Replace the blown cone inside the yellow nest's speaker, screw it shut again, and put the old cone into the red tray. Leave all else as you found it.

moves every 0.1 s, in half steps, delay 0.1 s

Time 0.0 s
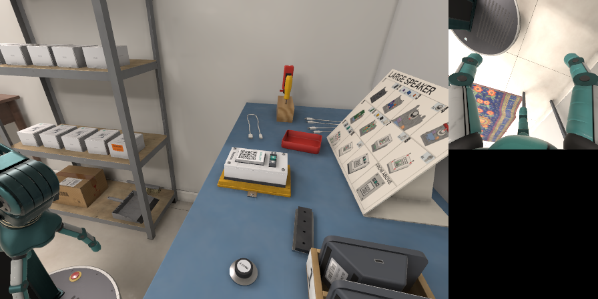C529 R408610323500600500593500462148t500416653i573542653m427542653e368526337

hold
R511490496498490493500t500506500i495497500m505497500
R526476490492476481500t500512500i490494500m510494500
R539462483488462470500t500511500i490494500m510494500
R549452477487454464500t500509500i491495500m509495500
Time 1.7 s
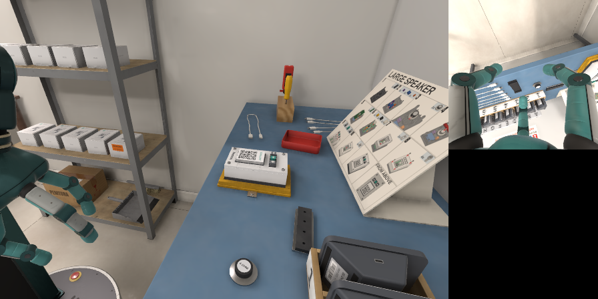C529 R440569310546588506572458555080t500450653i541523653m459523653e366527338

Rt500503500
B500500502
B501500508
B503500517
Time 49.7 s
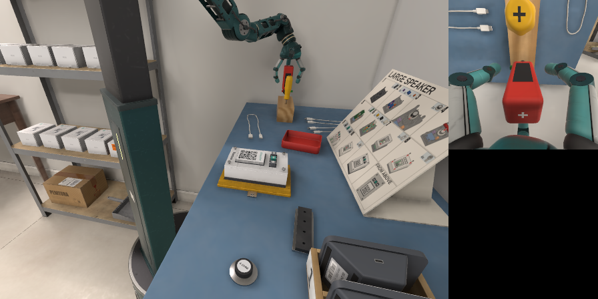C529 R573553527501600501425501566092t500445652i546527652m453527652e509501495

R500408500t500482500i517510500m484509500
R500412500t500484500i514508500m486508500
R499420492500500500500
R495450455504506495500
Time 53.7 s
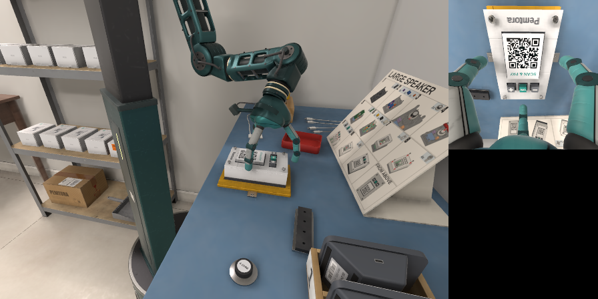C529 R527578383500600500568500573133t500425652i565538653m436537653e486523435

R500528500t500499500i499499500m501500500
R500526500t500504501i492496501m508495501
R500516500t500498499i504502499m496503499
hold
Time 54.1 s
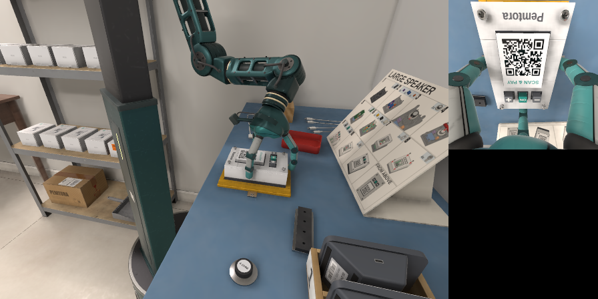C529 R527584383500600500568500573121t500429653i559534654m442534653e487523435

Ri505503499
Ri502501499
Rt500505500i498499500m502499500
Rt500507500i493496500m507496500
Ri491495500m509495500
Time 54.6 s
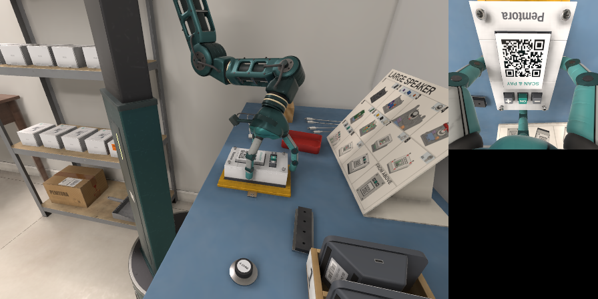C529 R527584383500600500569500573126t500430652i562536653m438536653e486523435

Rt500499500i496498500m504498500
Ri499499500
Rt500506501i491495501m508495501
Rt500514501i481489501m518489500
Rt500518501i476486500m524486499
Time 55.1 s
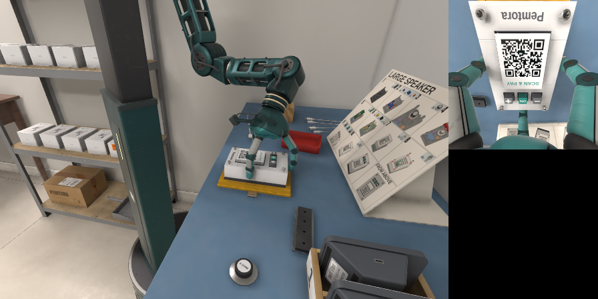C529 R527584383500600500569500573119t500431653i558534652m443533653e486523435

hold
hold
R500494500
R500490500
R500482500
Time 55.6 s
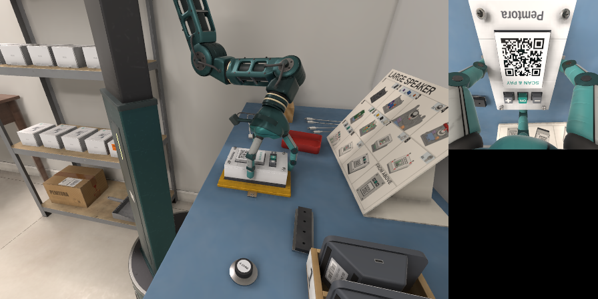C529 R527583383500600500569500573115t500433653i557533653m445532653e487523435

R500474500
R500464500
R500460500
R500472500
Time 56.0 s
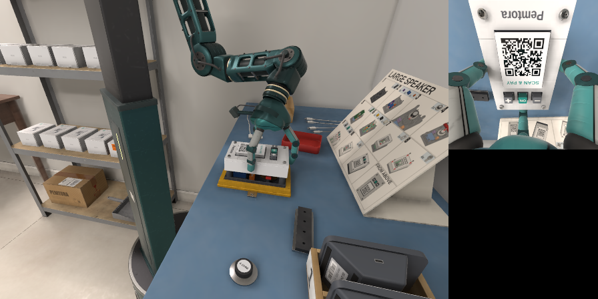C529 R527577383500600500569500573115t500433653i557533653m445532653e486523435

R500488500
hold
hold
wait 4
R498468493502500501500
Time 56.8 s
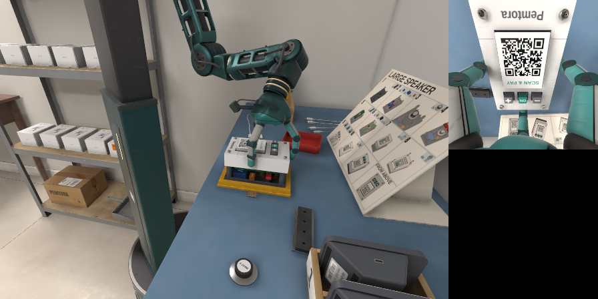C529 R527575383500600500569500573115t500433653i557533653m445532653e487523435

R494444482
R480458448
R463494417503500500500
R457516400504500501500
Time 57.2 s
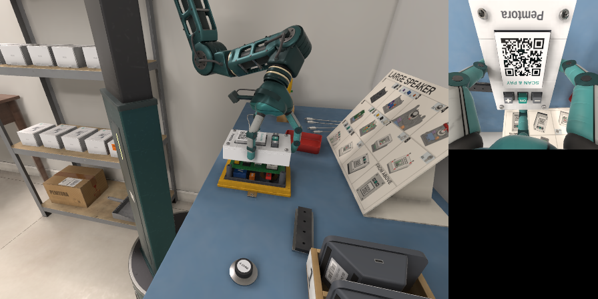C529 R525567378500600500568500573115t500433653i557533653m445532653e488521432

R455526398
R456540407
R459552419496502502500
R467558441494502501500
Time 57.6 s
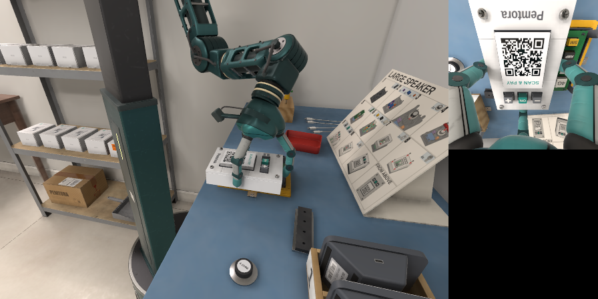C529 R516573357500600503568498573115t500433653i557533653m445532653e488517420

R475558460
R486550479494500501500
R493538492
R500530500
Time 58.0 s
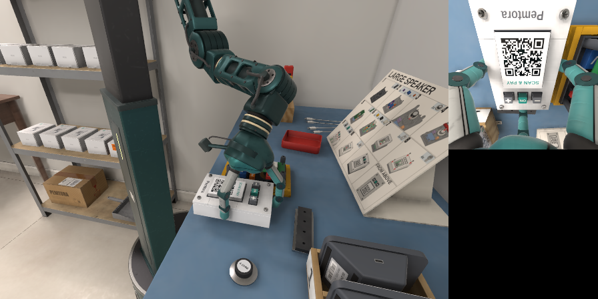C529 R510585347499600501569500572115t500433653i557533653m445532653e488514414

R502524501
R502514501
hold
hold
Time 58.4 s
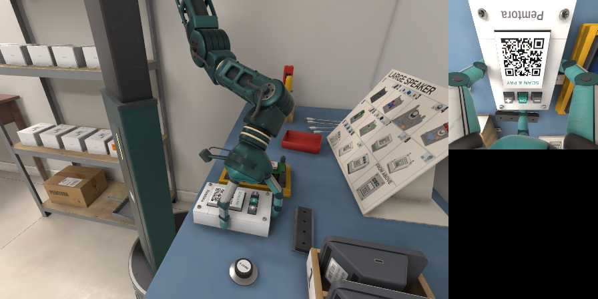C529 R510590347499600500569501572115t500433653i557533653m445532653e489513413

R499500502t500513501i483489500m516491500
Rt500504501i494496501m506497501
Rt500499500i501500500m499500500
Rt500499500i501501500m499501500
Rt500499500i501501500m499501500
Rt500498500i502501500m498501500
Rt500495500i505503500m494504500
Rt500494500i507504500m492505500
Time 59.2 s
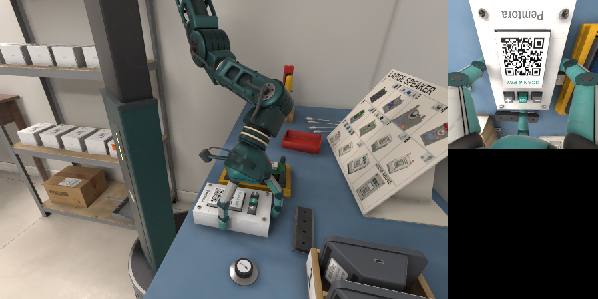C529 R510590347499600500569501572121t500429653i560535653m442533653e489513413

Ri505503500
Rt500499500i502501500
hold
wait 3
R500486500
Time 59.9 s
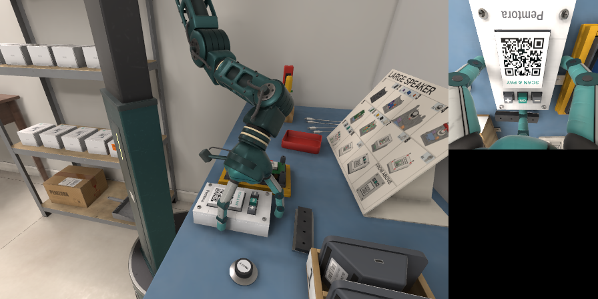C529 R510590347499600500569501572134t500425653i565538653m435538653e489513413

R500470500
R502450504500498500500
R506438515503494500500
R515438545504480501500
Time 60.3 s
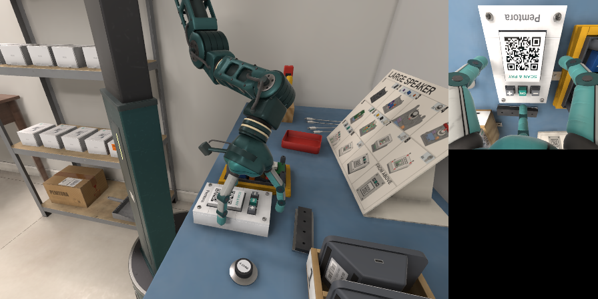C529 R510584347499600500569501573134t500425653i565538653m435538653e488515415

R526450577504468501500
R531466596504462501500
R532478602503462500500
R532488604501464498500
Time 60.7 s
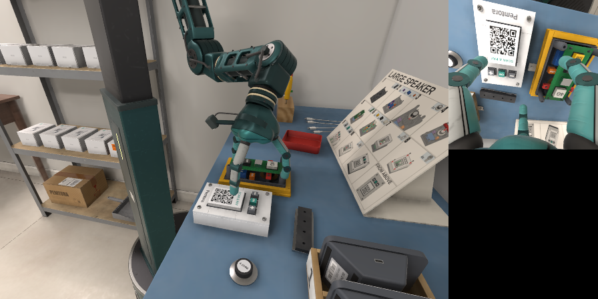C529 R515573361498600502553500585134t500425653i565538653m435538653e484521426

R531494603500466497500
R527498592500468497500
R522504576500474497500
R514518547501484498500
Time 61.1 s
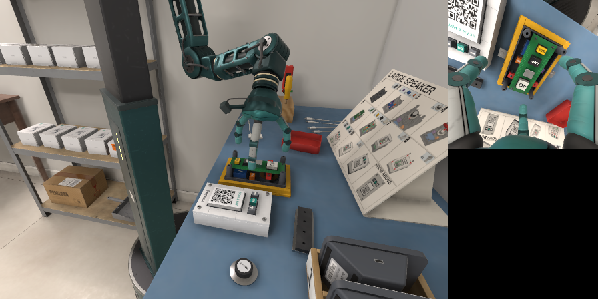C529 R521571382499600500530500595134t500425653i565538653m435538653e478526441

R506530518
R502524504500498500500
hold
hold
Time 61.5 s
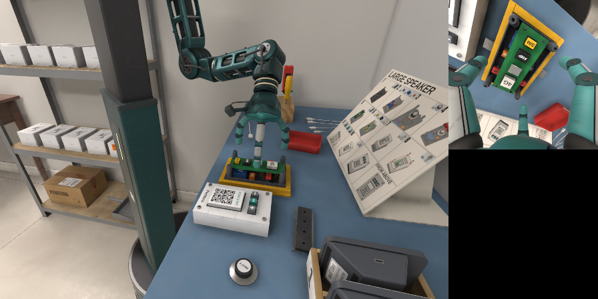C529 R523576388500600500523500597134t500425653i565538653m435538653e475527444

hold
Rt500509500i493496500m507496500
Rt500522503i479488503m521488503
Rt500522502i479488502m521488502
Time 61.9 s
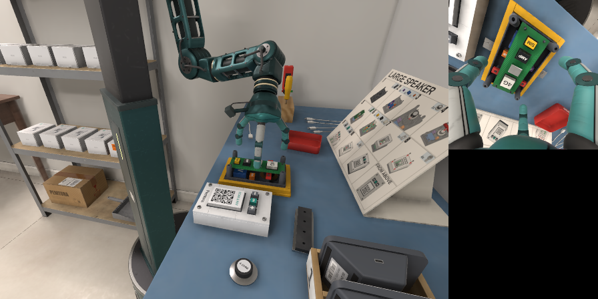C529 R523576388500600500523500597131t500426653i564537653m436537653e475527444

Rt500518500i485492503m515492503
Rt500511498i487493502m513493502
Rt500509497i488493502m512493502
Rt500504499i487492501m513492501
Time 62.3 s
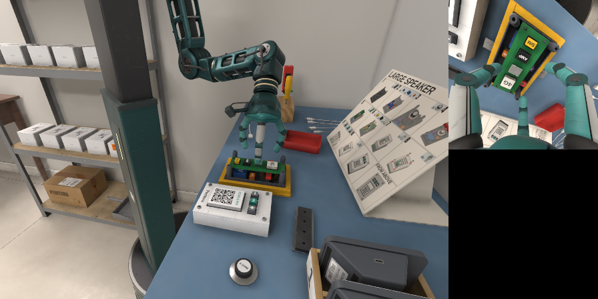C529 R523576388500600500523500597083t500451654i543525656m457525656e475527444

Ri486492500m514492500
Ri486492499m514492499
Ri485492498m515492498
Ri485492497m515492497
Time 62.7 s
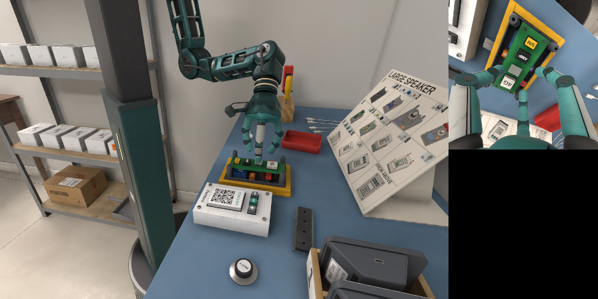C529 R523576388500600500523500597055t500455653i527516657m473515657e475527444

Ri486492497m514492497
Ri489494497m511494497
Ri493496498
hold
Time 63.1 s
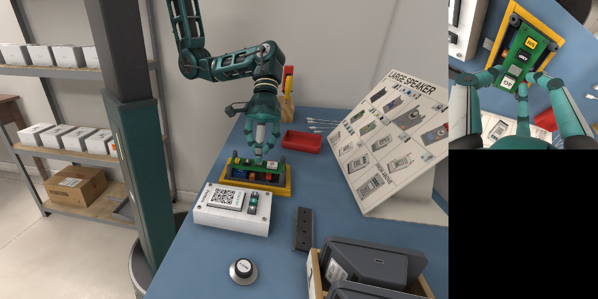C529 R523576388500600500523500597030t500455653i511506654m489506654e475527444

hold
hold
R500518500
R500534500
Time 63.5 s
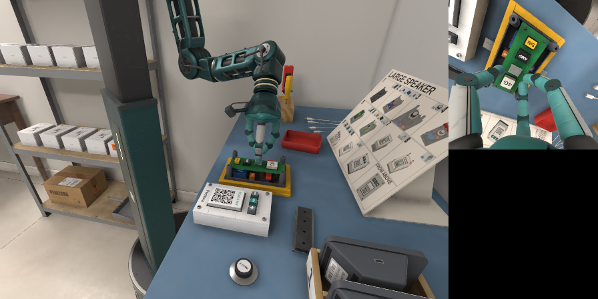C529 R524576388500600500523500597026t500455653i508504653m492505653e475527444

R498532496
R498520493
hold
R501502498
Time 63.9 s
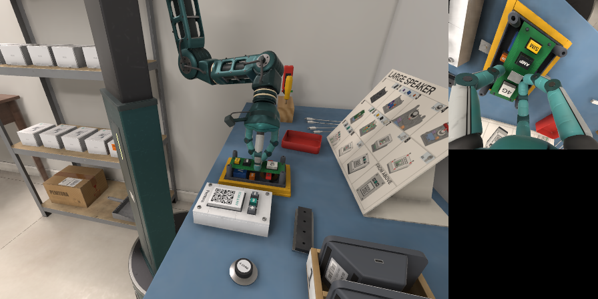C529 R523582387500600500523500597026t500455653i508504653m492505653e475527444

hold
R500500500
Rt500503500i497498500m503498500
Rt500506500i496498500m504498500
hold
Rt500506500
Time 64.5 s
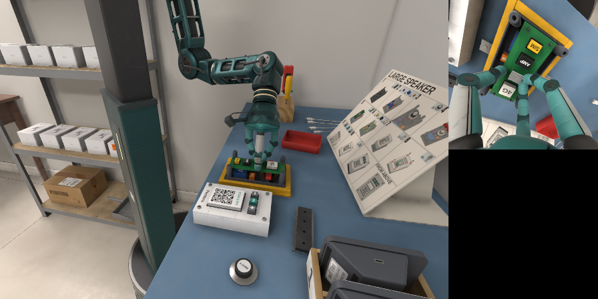C529 R523582387500600500523500597022t500459653i507504654m493504654e475527444

Rt500506500
Rt500506499
Rt500506499
Rt500503499i494497497m506497497
Rt500508498i488493493m512493493
Rt500513496i482490488m518490488
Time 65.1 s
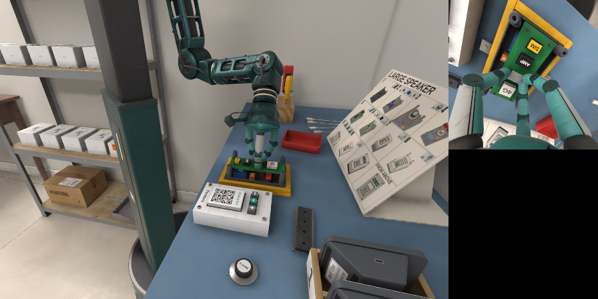C529 R523582387500600500523500597015t500466653i506503654m494504654e475527444

Rt500514495i481489486m519489486
Ri481489487m519489487
Rt500513496
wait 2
R500498500
R500492500
R500486500
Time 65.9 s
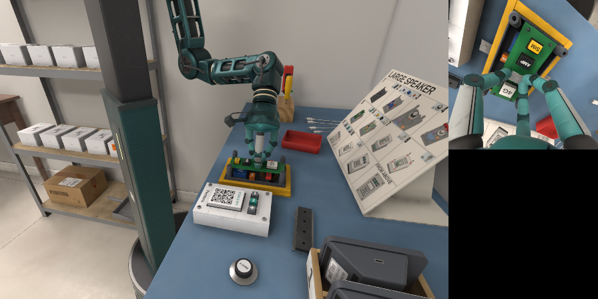C529 R523582387500600500523500597014t500468652i506503653m494503653e475527444

R502478501
R502462507
R509446517
R526460548497500500500
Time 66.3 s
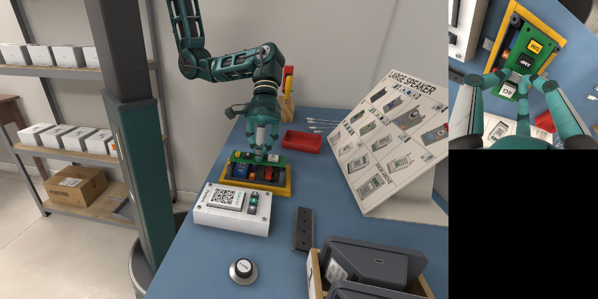C529 R524575388500600500523500597014t500468652i506503653m494503653e475527444

R542484576496500502500
R549506592496502502500
R552518589
R548538578
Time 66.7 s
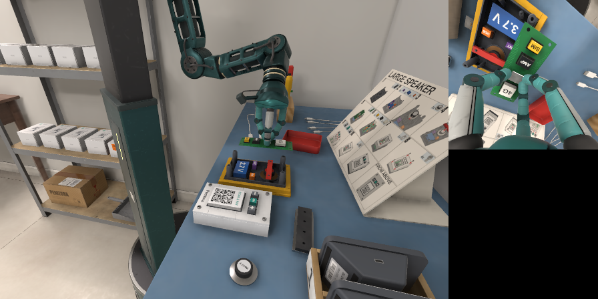C529 R532573404499600496524504597014t500468652i506503653m494503653e476527447

R540556565504500498500
R528562548506500499500
R519556530506500499500
R512544514
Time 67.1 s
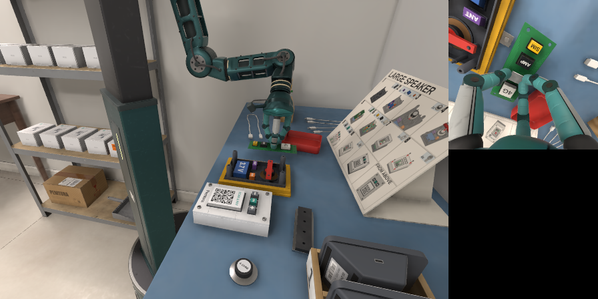C529 R540584417499600498524502597014t500468652i506503653m494503653e480526450

R505534507
R500526503
R499522502
R500514500
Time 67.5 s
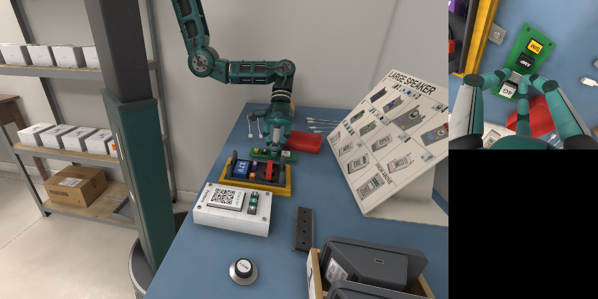C529 R541591418500600500524501597014t500468652i506503653m494503653e481526450

hold
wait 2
Rt500491500i504502500m496502500
hold
Rt500491500
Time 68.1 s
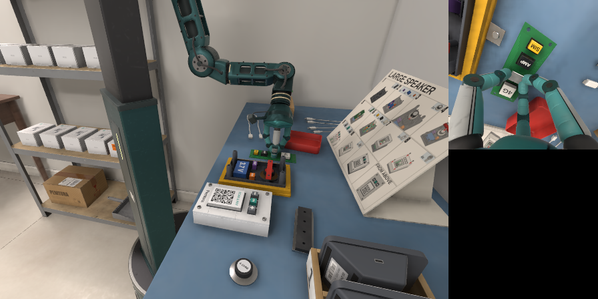C529 R541592418500600500524500597015t500466652i506503653m494503653e482526450

Rt500493500i504502500m496502500
Rt500498500i504502500m496502500
hold
Ri502501499m498501499
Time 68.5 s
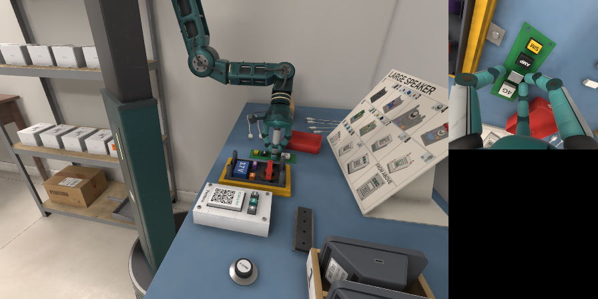C529 R541592418500600500524500597029t500456652i511506653m489506653e481526450

hold
hold
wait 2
R500494500
R500486500
